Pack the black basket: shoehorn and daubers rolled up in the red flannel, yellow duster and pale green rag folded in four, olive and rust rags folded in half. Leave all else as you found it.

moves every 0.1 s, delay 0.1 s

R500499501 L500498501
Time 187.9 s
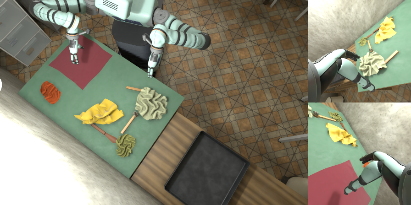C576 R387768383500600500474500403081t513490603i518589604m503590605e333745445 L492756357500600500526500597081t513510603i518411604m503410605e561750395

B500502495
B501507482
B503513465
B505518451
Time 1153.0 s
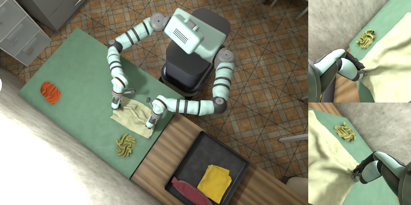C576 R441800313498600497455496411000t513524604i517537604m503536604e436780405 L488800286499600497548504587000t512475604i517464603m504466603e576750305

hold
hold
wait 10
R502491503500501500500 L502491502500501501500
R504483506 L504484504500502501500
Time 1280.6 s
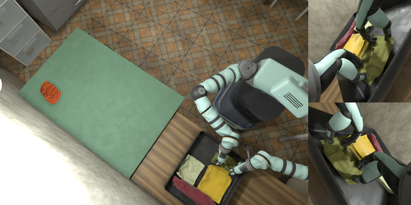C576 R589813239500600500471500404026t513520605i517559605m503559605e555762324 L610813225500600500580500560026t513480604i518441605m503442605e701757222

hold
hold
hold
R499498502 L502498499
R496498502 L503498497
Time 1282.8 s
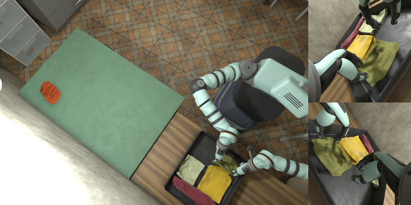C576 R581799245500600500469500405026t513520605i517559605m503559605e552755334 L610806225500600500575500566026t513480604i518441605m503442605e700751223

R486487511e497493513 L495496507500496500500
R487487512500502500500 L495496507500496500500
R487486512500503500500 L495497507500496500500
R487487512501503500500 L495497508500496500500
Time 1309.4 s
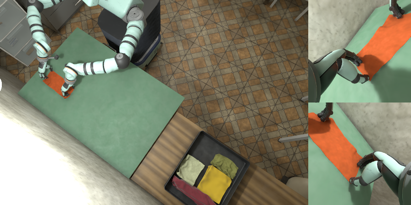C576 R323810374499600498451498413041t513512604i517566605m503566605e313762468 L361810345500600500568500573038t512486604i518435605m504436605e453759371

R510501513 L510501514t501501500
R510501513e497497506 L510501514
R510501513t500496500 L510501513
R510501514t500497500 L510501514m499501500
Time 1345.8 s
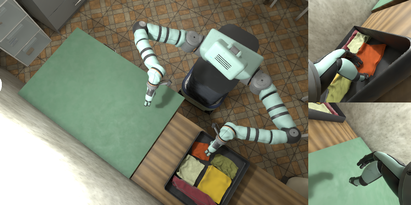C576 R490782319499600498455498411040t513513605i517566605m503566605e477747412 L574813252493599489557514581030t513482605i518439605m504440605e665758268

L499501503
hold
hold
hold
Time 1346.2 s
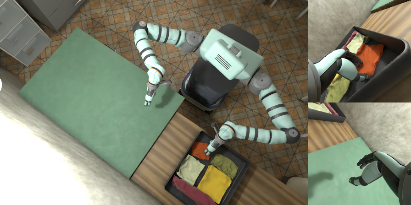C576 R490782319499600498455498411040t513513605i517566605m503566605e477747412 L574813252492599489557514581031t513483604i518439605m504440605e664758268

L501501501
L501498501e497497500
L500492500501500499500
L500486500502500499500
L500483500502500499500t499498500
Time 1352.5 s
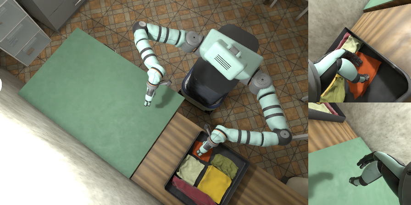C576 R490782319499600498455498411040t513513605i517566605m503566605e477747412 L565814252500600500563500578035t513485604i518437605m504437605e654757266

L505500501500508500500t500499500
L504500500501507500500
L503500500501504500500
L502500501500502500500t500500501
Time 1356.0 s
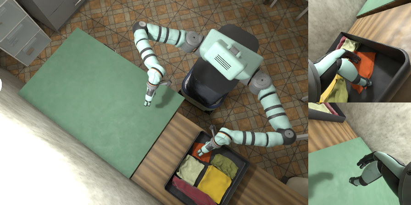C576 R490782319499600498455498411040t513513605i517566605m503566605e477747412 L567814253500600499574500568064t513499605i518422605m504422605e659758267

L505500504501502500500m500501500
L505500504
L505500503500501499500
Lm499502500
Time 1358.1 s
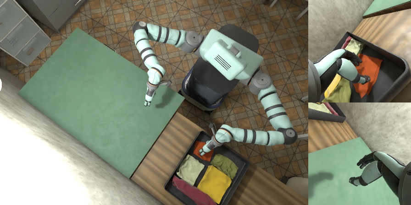C576 R490782319499600498455498411040t513513605i517566605m503566605e477747412 L567810252497600496564505577039t513487605i518435605m503436605e658755267

L495498499498491502500t500497500
L497499499499495501500t500498499i500504499
Lt501488498i500510499m500505499
Lt500499500i500499500m501500500
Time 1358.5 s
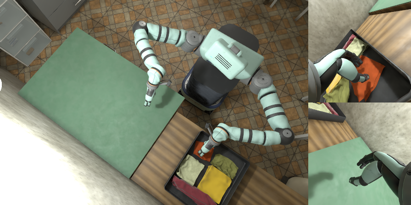C576 R490783319499600499455498411040t513513605i517566605m503566605e477747412 L565810252496600495557506582030t513482604i518440605m503438605e654755267

Li500497501m500499500
hold
hold
L501501501
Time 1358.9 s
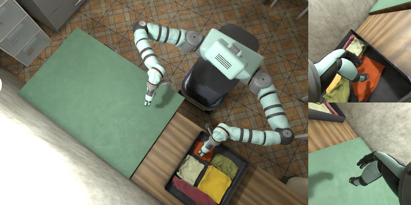C576 R490782319499600498455498411040t513513605i517566605m503566605e477747412 L565809252496600495558507582033t513483604i518437606m503437605e654755267

L501503501t500501500
L500504501499499500500
L500504501
L500504501
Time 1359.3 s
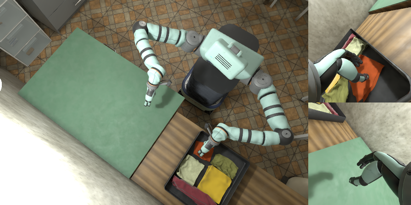C576 R490782319499600498455498411040t513513605i517566605m503566605e477747412 L565812252496600494557507582034t513484604i518437606m503437605e654756266

L500504501
L500504501
L501504502
hold
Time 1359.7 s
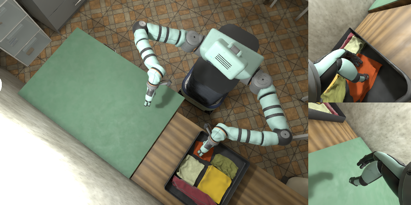C576 R490782319499600498455498411040t513513605i517566605m503566605e477746412 L564814252496600494557507582033t512483604i518437606m503437605e653757266

hold
hold
L500501500t501504500i500498499m500498500
L500501499t501511500i500492499m500492500
L499501498t501519500i500487500m500487500
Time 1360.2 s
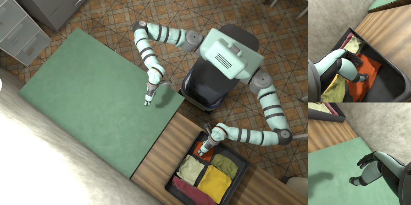C576 R490782319499600498455498411040t513513605i517566605m503566605e477747412 L564814252496600494557507582035t512484604i518436605m503436605e653757266

L499501498501500500500t501526499i500483500m500484500
L499501499t502527497i500487500m500487500
L499502498t502521496
L499501497
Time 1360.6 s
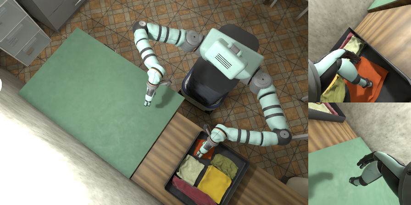C576 R490782319499600498455498411040t513513605i517566605m503566605e477747412 L563814251497600495557506582078t513510603i518419605m503419605e652757266

L499499498500501500500t501504499
L499499498t500499501
L499498498500500500500t499495502
L499498498t499493502
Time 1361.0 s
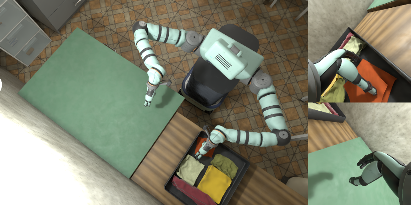C576 R490782319499600498455498411040t513513605i517566605m503566605e477747412 L563814250497600496558505582081t514517601i518417605m503418605e652758266

L499499498t499491503
L499499498500500500500t499491502
L499499498t499491502
L499499498t500492502
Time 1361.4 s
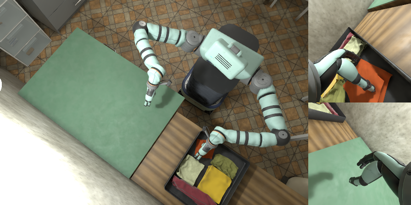C576 R490782319499600498455498411040t513513605i517566605m503566605e477747412 L562814249497600496557504582079t513509603i518417605m503418605e651758266

Lt500493501
Lt500494501
L501500500t500494501
hold
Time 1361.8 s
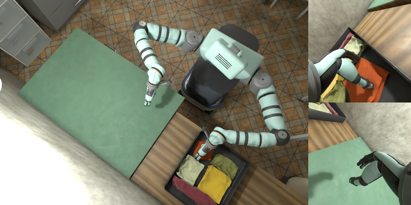C576 R490782319499600498455498411040t513513605i517566605m503566605e477747412 L562814248498600497557504582074t512504604i518417605m503418605e651758266

hold
L501492501
L502483502
L503478503t500501500
L505477504t500503500
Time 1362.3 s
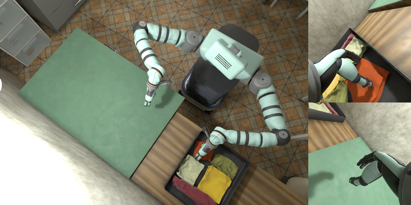C576 R490782319499600499455498411040t513513605i517566605m503566605e477747412 L562810248497600496557504582070t513500605i518417605m503418605e652755266

L507478504499501500500
L509480503500503500500
L510481503500504500500
L511481504500504500500
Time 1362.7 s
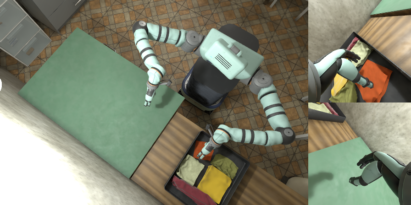C576 R490782319499600498455498411040t513513605i517566605m503566605e477747412 L565801250497600496560505580073t512503605i518417605m503418605e657752268

L512482504500504500500
L512482504500504500500
L512482504500504500500
L512482505500504500500
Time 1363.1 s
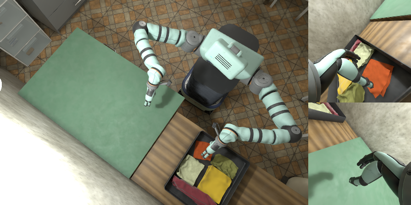C576 R490782319499600498455498411040t513513605i517566605m503566605e477747412 L570793251497600496565506576073t512503605i518417605m503418605e663749270

L513483505500504500500
L514484506500504500500
L515485508499503501500
L516486509499503502500
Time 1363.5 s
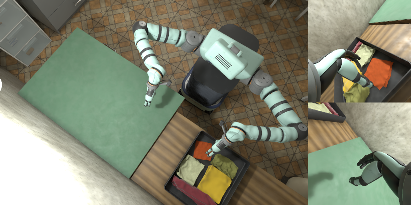C576 R490782319499600498455498411040t513513605i517566605m503566605e477747412 L576786253496600495569506572073t512503605i518417605m503418605e670747273

L516487509499503502500
L516488509498503502500
L516488509498503502500
L516489509499503501500
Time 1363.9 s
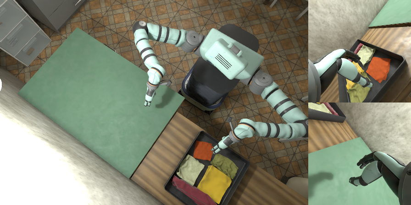C576 R490782319499600498455498411040t513513605i517566605m503566605e477747412 L582781257492599492572511569073t512503605i518417605m503418605e679747277

L516489509499503501500
L514489508498503501500
L508493505499502501500
hold
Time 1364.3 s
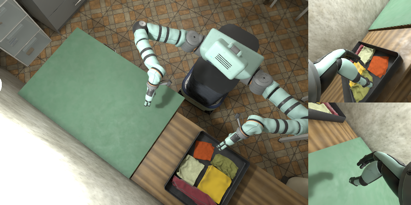C576 R490782319499600498455498411040t513513605i517566605m503566605e477747412 L588777260490599490575514565073t512503605i518417605m503418605e685747281

hold
hold
L501498501
L498500499t500497499i500506500m500505500
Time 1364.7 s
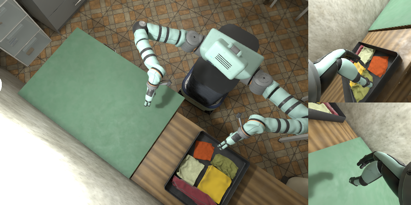C576 R490782319499600499455498411040t513513605i517566605m503566605e477747412 L588777260490599491575514565073t512503605i518417605m503418605e685747281

L492504495499500501500t500491499i500511500m500511500
L487507491498500502500t500490499i500512500m500512500
L486508490498500502500t500489500i500505500m500510500
L486507491498500502500t500495500i500505500m500505500
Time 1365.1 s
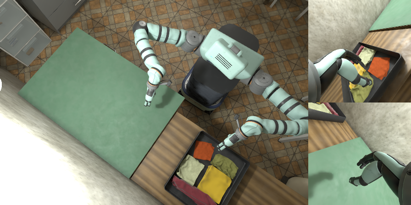C576 R490782319499600498455498411040t513513605i517566605m503566605e477747412 L584780257488599489575516565054t513495604i518429605m503428605e681748278

L487507491t500497500i500502500m500501500
L487507491498500502500t501487499i500510499m500504499
L486507491498501503500t500497500i500502500m500502500
L486507492498501502500t501486498i500509499m500506499e486502493
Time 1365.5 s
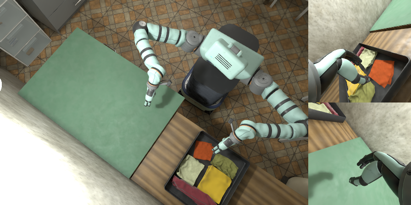C576 R490782319499600498455498411040t513513605i517566605m503566605e477747412 L578784253485598487574519564039t513485604i518435605m503433605e676749275

L487507491498500502500t500505500i500497500m500499500
L486507491498500502500
L487506491498500502500
L487507492498500502500
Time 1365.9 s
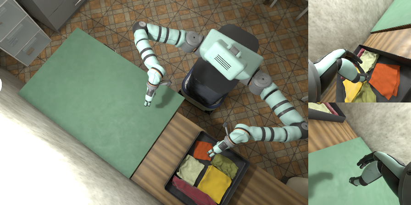C576 R490782319499600498455498411040t513513605i517566605m503566605e477747412 L571788248483597485574523563041t513487604i518434605m503433605e671751272

L487507491498500502500
L487507490498500503500
L487508491498501503500
L488510492498501503500
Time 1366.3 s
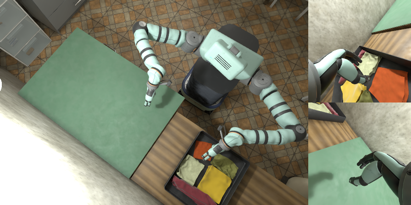C576 R490782319499600498455498411040t513513605i517566605m503566605e477747412 L565792244480596483574527562044t513489604i518433605m503433605e666753270

L489511493497500503500
L490512493496500504500
L491513493497500504500
L491513493497500504500
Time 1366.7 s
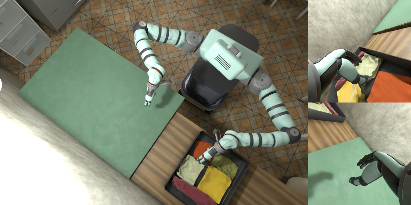C576 R490782319499600498455498411040t513513605i517566605m503566605e477747412 L560797240475594479573533560044t513489604i518433605m503433605e662758268

L490512493496500504500
L491512493497499504500
L492513493498499503500
L494511494498500502500e491508497
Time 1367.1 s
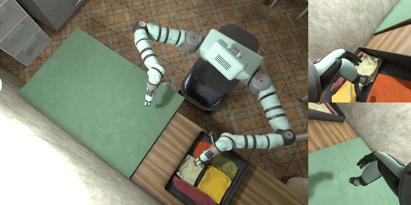C576 R490782319499600498455498411040t513513605i517566605m503566605e477747412 L555804236470592475570539559044t513489604i518433605m503433605e659764266

L496508496
L498505498
hold
hold
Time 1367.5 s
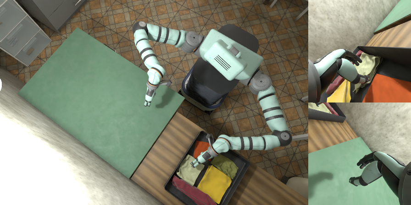C576 R490782319499600498455498411040t513513605i517566605m503566605e477747412 L554808234469591474570541559044t513489604i518433605m503433605e658765265

hold
L500500500
L500503500
L500504500
L500503500
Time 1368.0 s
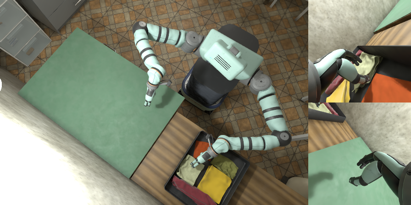C576 R490782319499600498455498411040t513513605i517566605m503566605e477747412 L553809234469591474570541559044t513489604i518433605m503433605e657766265

L500503500
L500504500
L500504500
L501503500
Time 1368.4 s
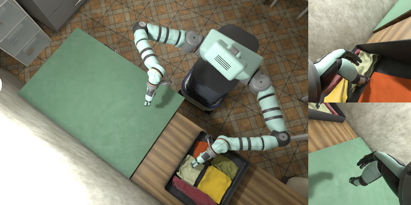C576 R490782319499600498455498411040t513513605i517566605m503566605e477747412 L553811234469591474570541559044t513489604i518433605m503433605e657767265

L501502501
hold
hold
L501501499
L503501498t500503501
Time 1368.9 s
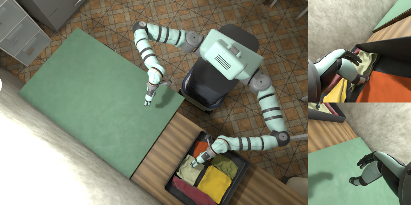C576 R490782319499600498455498411040t513513605i517566605m503566605e477747412 L553811234469591474570541559042t513487604i518433605m503433605e657767265

L503501497
L504501497
L504501497t498504500
L504501498t497505500
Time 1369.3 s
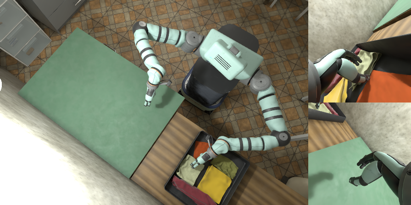C576 R490782319499600498455498411040t513513605i517566605m503566605e477747412 L554811233469591474570541559041t514486605i518433605m503433605e658767265

L504501498t497506500
L504501497t497507500
L504501497
L504501498t497507500
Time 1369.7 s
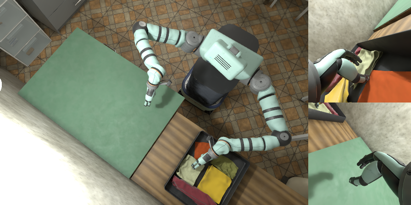C576 R490782319499600498455498411040t513513605i517566605m503566605e477747412 L555811232469591474570541559042t513487604i518433605m503433605e659767265

hold
Lt498507500
hold
Lt498508500
hold
L502497501500500499500
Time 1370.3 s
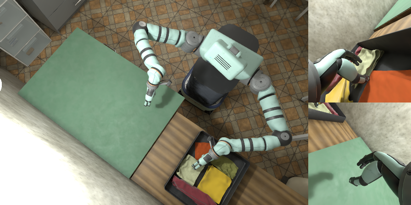C576 R490782319499600498455498411040t513513605i517566605m503566605e477747412 L556811231469591474570541559043t512488604i518433605m503433605e659767266

L503493503501500498500
L503490504502500499500
L503487505502500499500t501499500
L503487505502500497500t502495500
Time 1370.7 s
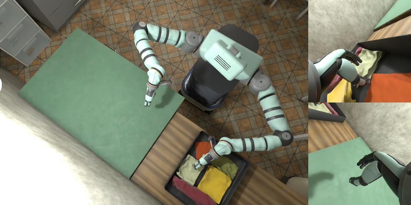C576 R490782319499600498455498411040t513513605i517566605m503566605e477747412 L557808233471593476571537560049t511495604i518433605m503433605e660764266

L504489505502500497500
L504490505503500497500t501496500
L505490505503500496500
L505490505503500496500
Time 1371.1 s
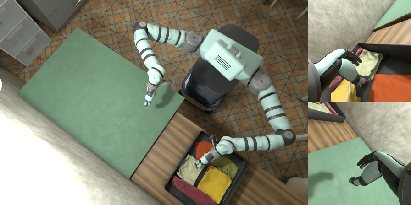C576 R490782319499600498455498411040t513513605i517566605m503566605e477747412 L559804235476595480573531561045t513490604i518433605m503433605e660760267

L505490506503500497500
L505490506503500497500
L504490505502500497500
L503493503501500498500e498493501
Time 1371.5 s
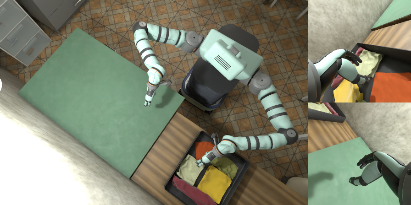C576 R490782319499600498455498411040t513513605i517566605m503566605e477747412 L561800237481597484574525562044t513489604i518433605m503433605e661757267

hold
hold
hold
L500499501
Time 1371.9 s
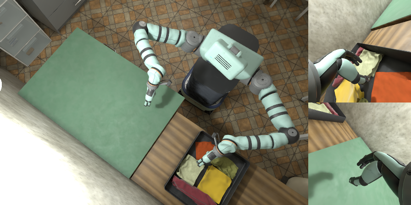C576 R490782319499600498455498411040t513513605i517566605m503566605e477747412 L561800237482597484574524563044t513489604i518433605m503433605e661755268

hold
L502499503501498499500
L506501507503493498500
L508503511504490497500
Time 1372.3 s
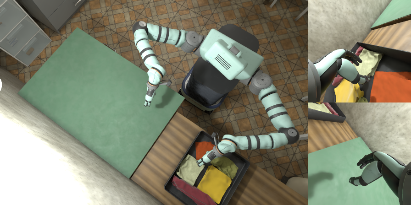C576 R490782319499600498455498411040t513513605i517566605m503566605e477747412 L562801238484598485571522567044t513489604i518433605m503433605e661755268

L508504512504489496500
L508504512504488496500
L508503511504488496500
L508504511504489496500
